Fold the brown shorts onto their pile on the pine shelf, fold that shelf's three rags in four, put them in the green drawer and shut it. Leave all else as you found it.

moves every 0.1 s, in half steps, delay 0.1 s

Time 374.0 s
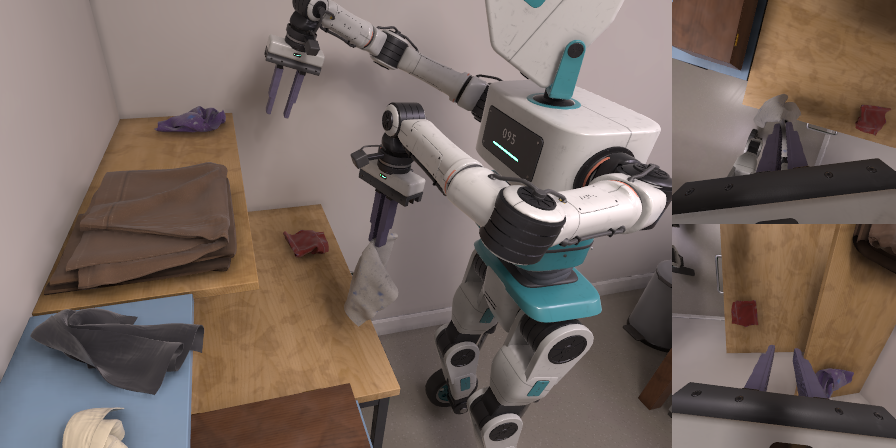C534 R467595509470595503407471477034e537563554 L525633433490600500433494574009e563576366

R529542424475492486504 L483490486503476503500
R532542427476492487500 L485490484503476503500
R530544428475492489505 L485490484502474501500
R531544437475492489500 L483490486503474500500
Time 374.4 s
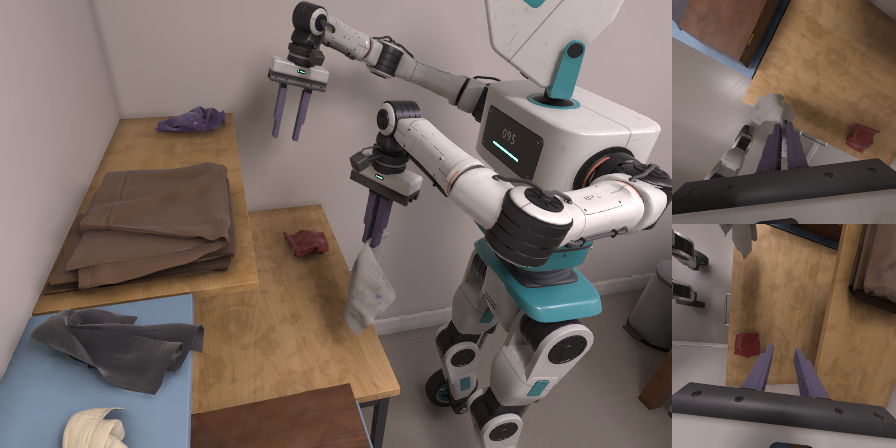C534 R474605492479596484406476477040e535569554 L521631430489599500420491559009e564575364

R530542444475494486500 L483492486504474501500
R528540450474496488500 L485492484503474503500
R527538454474498490500 L485490484502474501500
R526538461474498490500 L485490484502474501500
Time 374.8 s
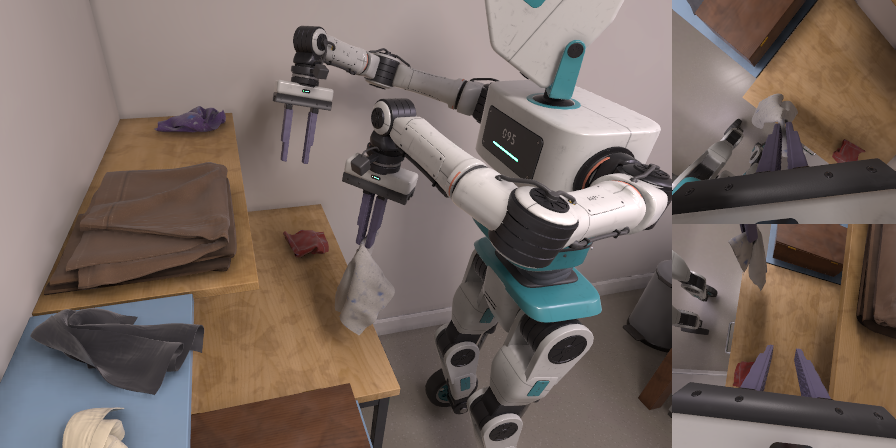C534 R480613482487594467405479477040e535576556 L518629427488599501411489544009e565575363

R524536463474500490503e509532526 L483492486504474501500
R525536466474502490500 L483492486504474501500
R527536465474500490500 L485492484503474503500
R526538470472500489500 L485490484502476501500
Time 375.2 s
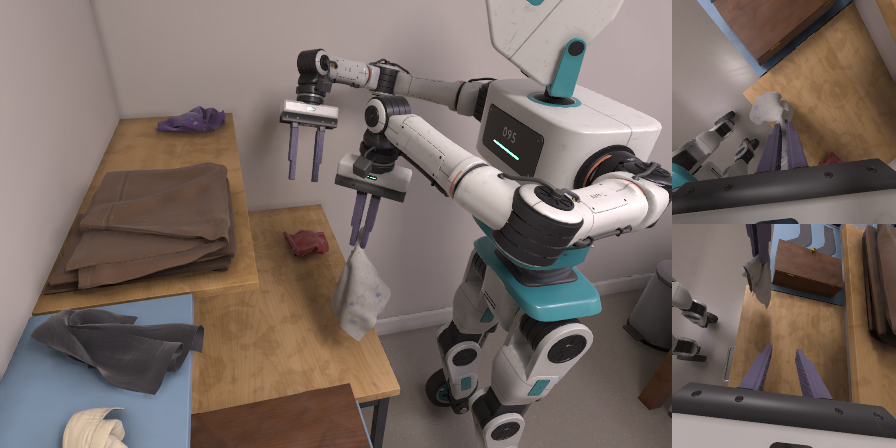C534 R486622473495585447403482482043e537586563 L514627423487599501404487523009e566574362

R525536471472500489500 L485490484503476500500
R526534473474500490500 L483490486504474501500
R525532474474500490500 L485490487503476503500
R525532477474500490500 L491494492502486501500
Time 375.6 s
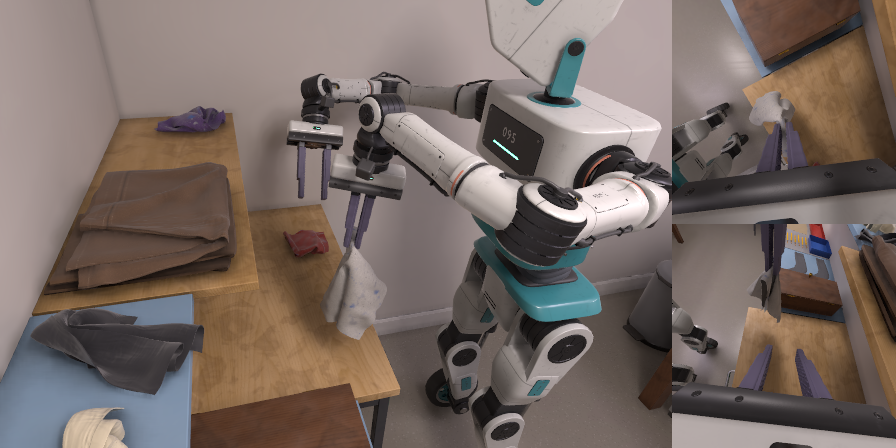C534 R492629467500572431402487485043e541595568 L511625420486599501401486504009e566573362

R524532478474502490503 L497498497
R523530480474502490500
R524528481474500490500
R522528484473502492500
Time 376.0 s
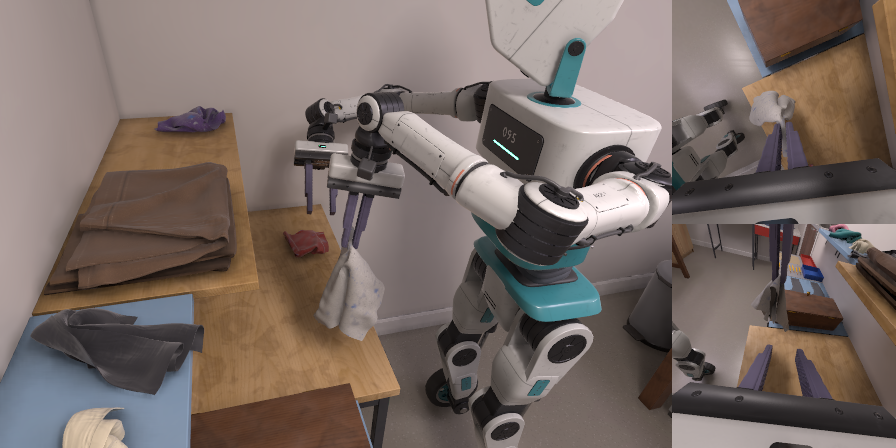C534 R497636462504557418401491489043e546605571 L510625419486599501401486502009e566573362

R520528486473504495503
R522526484473504495503 L500500500
R522524484473504495503 L500500500500498500500
R522526487473504495503
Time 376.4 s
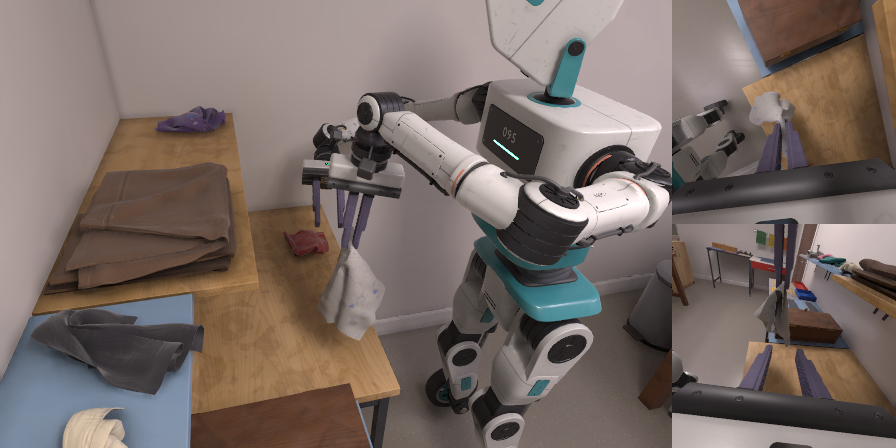C534 R502642459504539408400493493046e552614574 L510625419486599501401486502009e566573362

R520526489474504496500
R519524490473504495500
R519522490473504495500
R521522491473504495500
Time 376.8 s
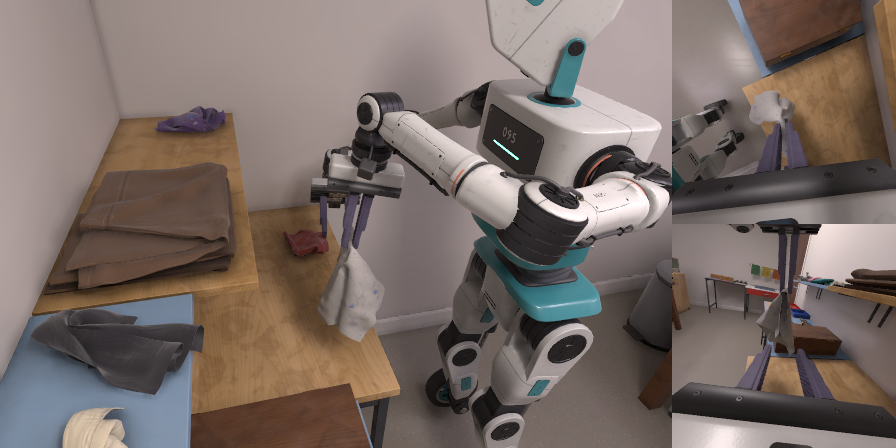C534 R506647457502519402400496498046e560626574 L510625419486599501401486501009e566573362

R519522493473504495500
R520522496473504495500
R517520496474504496500e530546484
R510512498486502498500e516526490
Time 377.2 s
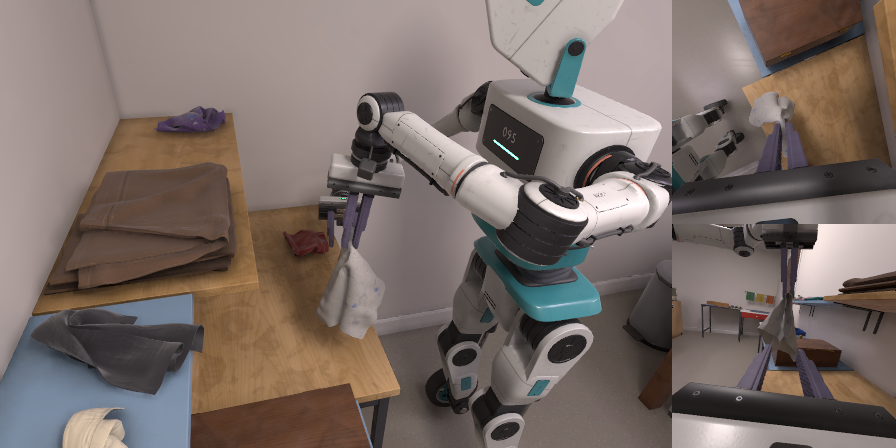C534 R510652456499498400400499501046e567637570 L510625419486599500401486501009e566573362

R503504500496500499500e505510497
hold
hold
R500498500
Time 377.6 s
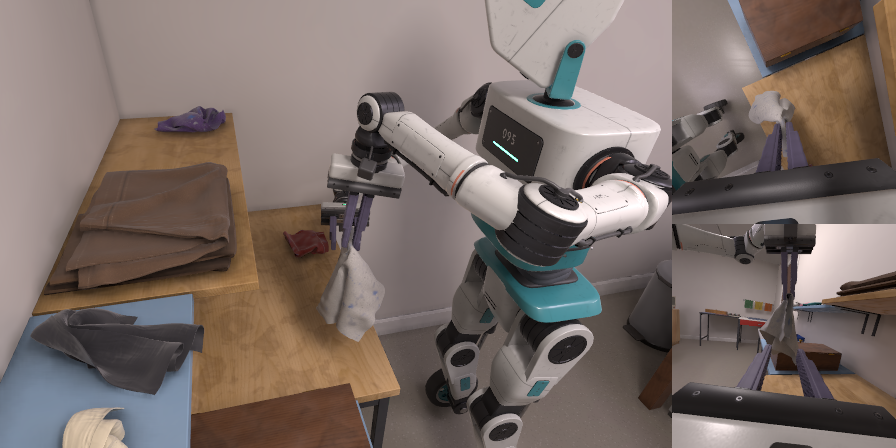C534 R511653456499496400400500501046e568638570 L510625419486599500401486501009e566573362

hold
hold
hold
hold
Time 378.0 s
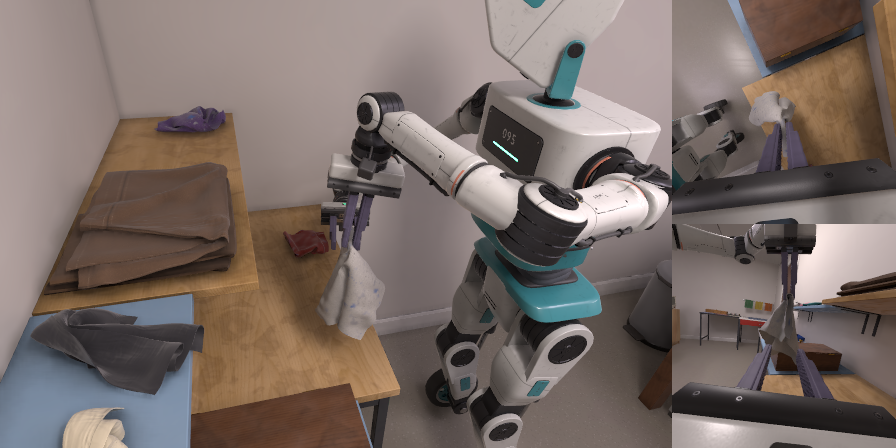C534 R511652456499496400400500501046e568638570 L510625420486599500401486501009e566573362

hold
hold
hold
hold
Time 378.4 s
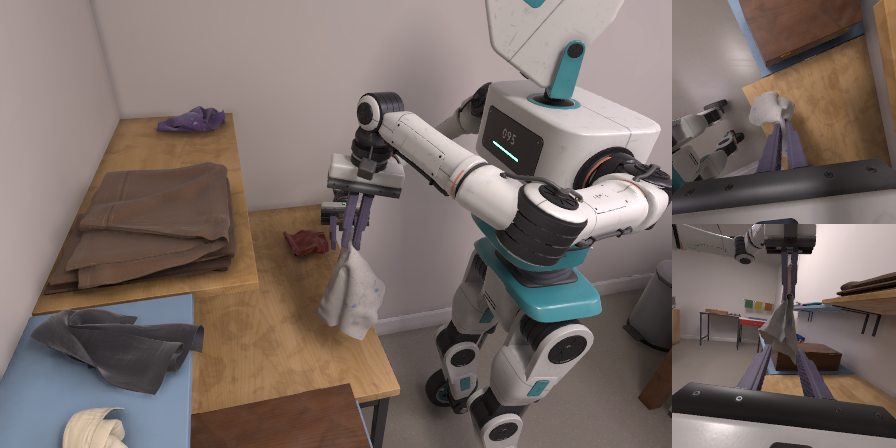C534 R511652456499496400400500501046e568638570 L510625420486599500401486501009e566573362

hold
hold
hold
hold
